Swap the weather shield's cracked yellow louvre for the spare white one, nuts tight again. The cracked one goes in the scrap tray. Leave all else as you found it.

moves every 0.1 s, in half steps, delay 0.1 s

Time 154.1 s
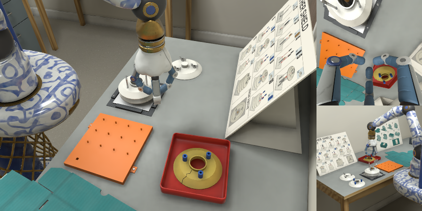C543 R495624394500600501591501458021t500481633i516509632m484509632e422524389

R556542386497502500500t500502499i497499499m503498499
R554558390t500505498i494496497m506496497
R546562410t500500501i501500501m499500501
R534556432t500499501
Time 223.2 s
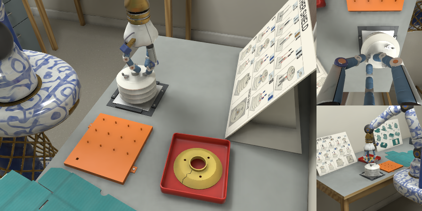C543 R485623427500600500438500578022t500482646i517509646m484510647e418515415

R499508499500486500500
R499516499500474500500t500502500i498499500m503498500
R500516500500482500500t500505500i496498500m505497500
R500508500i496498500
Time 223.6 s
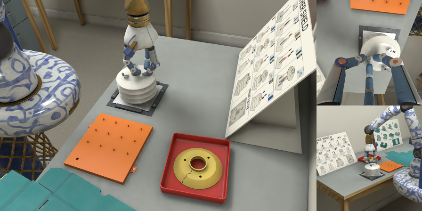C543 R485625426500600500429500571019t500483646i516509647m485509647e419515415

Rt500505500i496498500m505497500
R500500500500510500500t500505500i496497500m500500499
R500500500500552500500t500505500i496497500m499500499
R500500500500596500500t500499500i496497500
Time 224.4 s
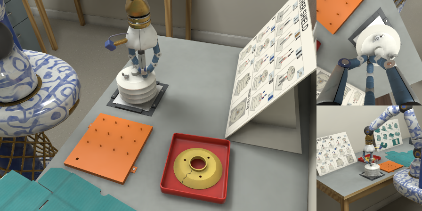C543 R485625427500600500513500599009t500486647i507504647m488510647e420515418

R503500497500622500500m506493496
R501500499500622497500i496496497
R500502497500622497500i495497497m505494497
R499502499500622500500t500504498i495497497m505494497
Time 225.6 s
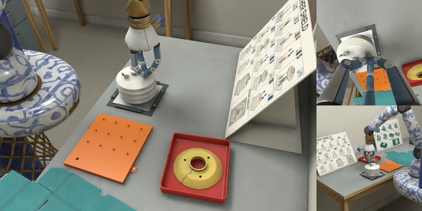C543 R486625426500600500530500405000t500493645i505503645m493508645e419515427

R496502501500622500500e498502524
R496502501500622500500
R497502503500622500500
R497502503500622500500
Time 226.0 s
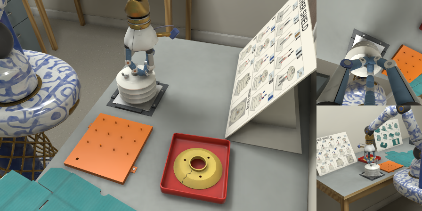C543 R485625426500600500444500417000t500493645i505503645m493508645e419515432

R499502504500620500500
R500502503500612500500
R500500503500572500500t500502499i497498498m502495498
R501498501500528500500t500494501i505503501m496499501
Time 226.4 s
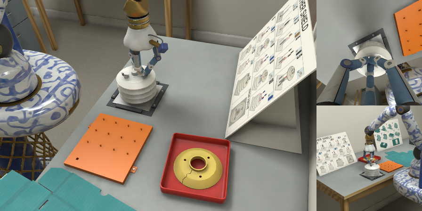C543 R485625426500600500401500485000t500493645i505503645m493508645e419516436

R500492500t500489502i510506502m492501502
R500486500500490500500t500489502i510506502m491501502
R501486501499448501500t500494501m491501502
R503492500499406501500
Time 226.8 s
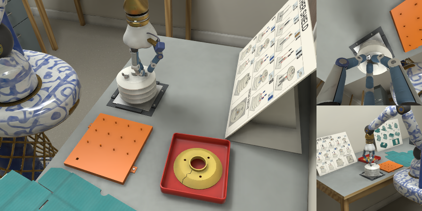C543 R485623426500600500401500483018t500482647i514508646m486509646e418515436

R501496499500384500500m499500500
R499498499500380500500
R500498500500380500500
R501500501499380501500m501500500
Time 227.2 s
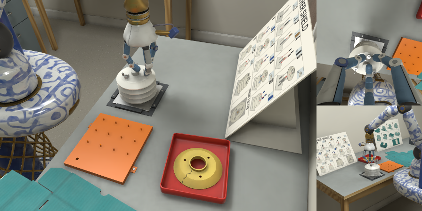C543 R485623426500600500447500415021t500482647i516509647m483509647e417515432

R500500500499378501500
R500500500501380501500
R500500500501380501500
R501500499500380500500
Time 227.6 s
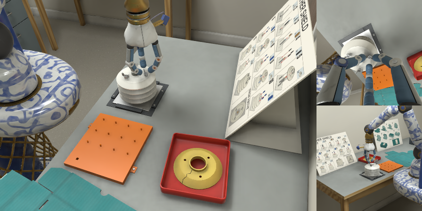C543 R485623426500600500532500405021t500482647i516509647m484509647e417514429

R500500500500380500500
R500498500500380500500
R500498500499378501500
R501500501499380501500
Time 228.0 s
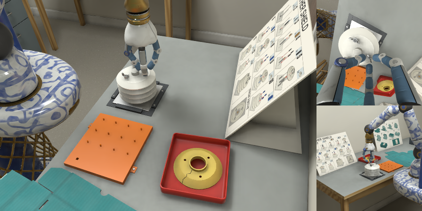C543 R485623426500600500594500466021t500482647i516509647m484509647e417514426

R503500500499380501500
R501500499500380500500
R500500500501380501500
R500500500499380501500
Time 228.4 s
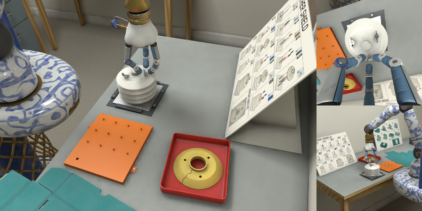C543 R485623426500600500586500552021t500482647i516509647m484509647e418514423

R500500500499378501500
R500500500500380500500
R500500500500380500500
R500500500499380501500
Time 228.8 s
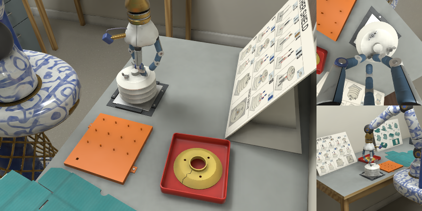C543 R486623426500600500513500599021t500482647i516509647m484509647e418515420

R500500500499380501500
R500500500500386500500
R500500500500422500500e500500497
R500498500500464500500
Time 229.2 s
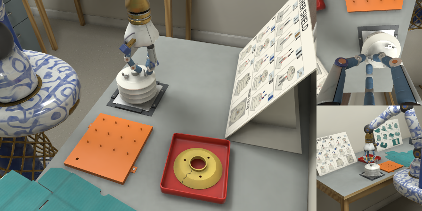C543 R486623426500600500435500576021t500482647i516509647m484509647e418515417

R500498500500488500500
hold
R500500500
hold
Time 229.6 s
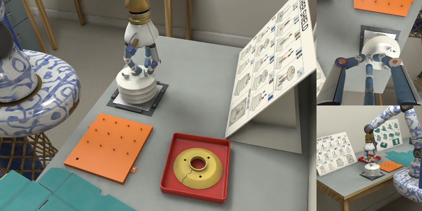C543 R486623426500600500428500569021t500482647i516509647m484509647e418515417

R500502500500500500500
R499510499500490500500
R499516499500480500500t500503500i498499500m503498500
R500514500t500505500i496498500m505497500
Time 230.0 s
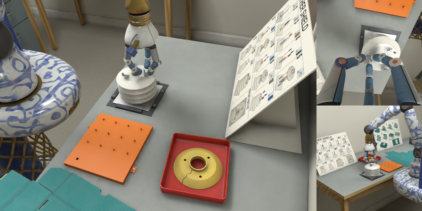C543 R486624426500600500425500566021t500482647i516509647m484509647e419515417

R500508500t500505500i496498500m505497500
Rt500500499i495497500m505497500
R499500499500510500500i495497500m505497500
R499500499500552500500i495497500m506497500
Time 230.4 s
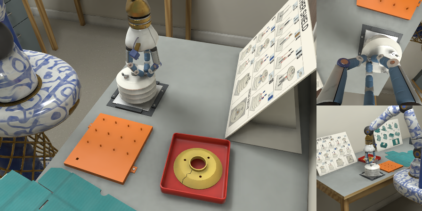C543 R486626426500600500423500563011t500484647i511506647m489506647e420516416

R500500497500596500500t500503499i498499498m503499498
R500500497500618500500t500508498i494497496m506497496
R500500497500622500500t500511496i490494493m510494493
R499500499501622499500i490493494m510494493
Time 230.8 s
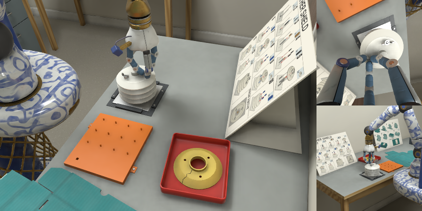C543 R486626426500600500482500598008t500485646i510506646m491505647e420515418

R497500500501620499500i492494495m508496495
R497502500500620500500i491495495m508497495
R499502499500622500500m509497495
R499502499500622500500
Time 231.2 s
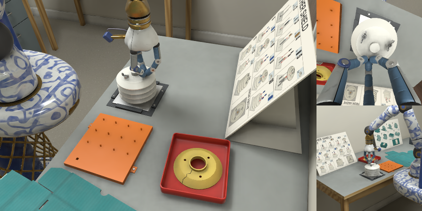C543 R485626426500600500565500576003t500488645i508505645m493502645e419515422

R497502500500622500500
R499502501500622500500
R499502501500622500500
R499502501500620500500
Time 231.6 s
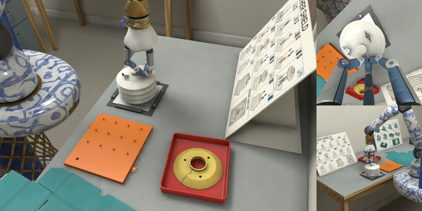C543 R485626426500600500600500496003t500489645i508505645m493502645e419515425

R499502501500620500500
R499502501500622500500
R499502501500622500500
R500502503500622500500
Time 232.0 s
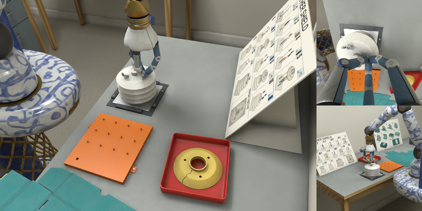C543 R485626426500600500559500419002t500489645i508505645m494502645e419515428

R501502501500622500500
R501502501500620500500e500502525
R501502501500620500500
R501502501499622499500
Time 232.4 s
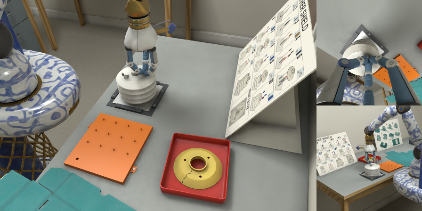C543 R485626426500600500474500403002t500489645i508504645m494501645e419515432

R500502500499622499500
R500502500500620500500
R501502499501614499500
R501500499500572500500t500503499i495498497m504500498
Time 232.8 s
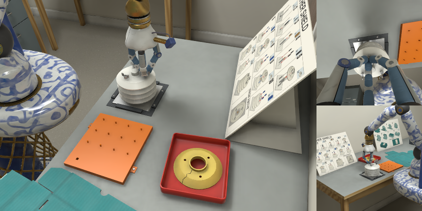C543 R485626426500600500409500459002t500489645i508504645m494501645e419516437

R500498500500526500500t500497501i502502500m496505501
R500492500500504500500t500494501i507505501m491508502
R499486499500492500500t500493501i508505501m490508502
R500486497500450500500t500495501m492506502
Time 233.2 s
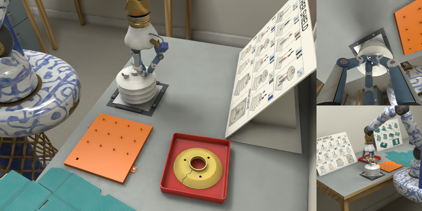C543 R485625426500600500402500480013t500484646i512507646m489506646e419516438

R501490499500406500500t500498500i503502501m497502501
R500494500500384500500
R500498500500380500500
R500500500499378501500
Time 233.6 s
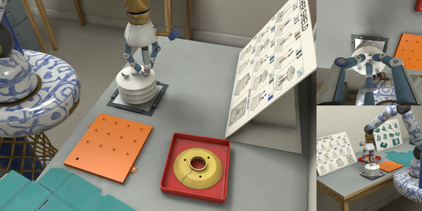C543 R485623426500600500437500423022t500481646i517510647m484509647e418515435

R500500500499380501500
R499500499500380500500
R499500499501380501500
R500500500501380501500
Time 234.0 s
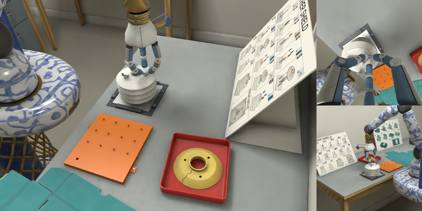C543 R485623426500600500521500402022t500481646i517510647m484509647e418515431

R501500499500380500500
R499498499500380500500
R499498499499380501500
R500500500499378501500
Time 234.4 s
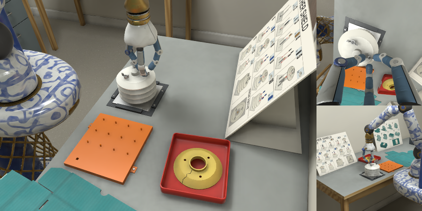C543 R485623426500600500589500455022t500481646i517510647m484509647e418514427

R501500499500380500500
R500500500500380500500
R500500500499380501500
R500500500499380501500
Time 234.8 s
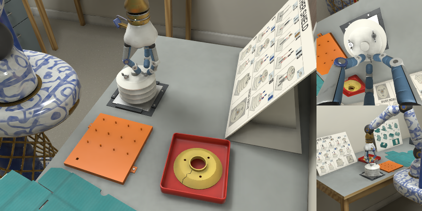C543 R485623426500600500591500541022t500481646i517510647m484509647e418514424

R501500499500380500500
R500498500501380501500
R499498499499378501500
R499500499499380501500e500500494
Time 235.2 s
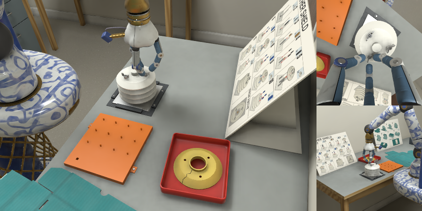C543 R485623426500600500525500597022t500481646i517510647m484509647e418514421

R500500500500380500500
R500500500500380500500
R499500499499386501500
R500500500500422500500
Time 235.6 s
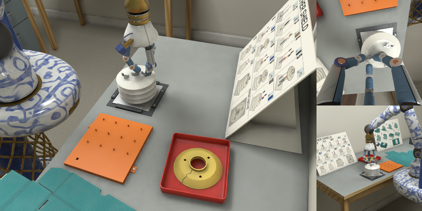C543 R485623426500600500441500581022t500481646i517510647m484509647e418514419

R500500500500464500500
R500500500500490500500
R500500500500498500500
hold
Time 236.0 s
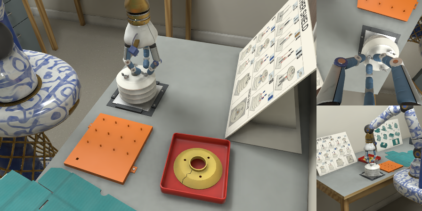C543 R485623426500600500422500562022t500481646i517510647m484509647e418515418

hold
R499508499500522500500
R499518499500540500500t500502500i497498500m503498500
R500516500500530500500t500504500i496497500m505497500
R500508500500512500500t500504501i495497500m505497500
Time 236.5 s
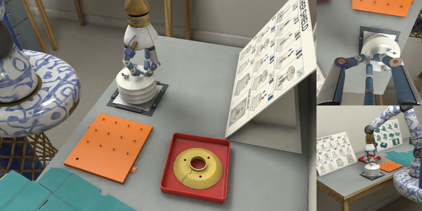C543 R485625426500600500432500573021t500482646i516509647m484509647e419515418

R499502499500504500500t500504500i495497499m505497499
R500500500500512500500t500505500i495497500m505497500
R500500500500552500500t500506500i499500500m501499500
R500500500501594499500t500505500i500501499
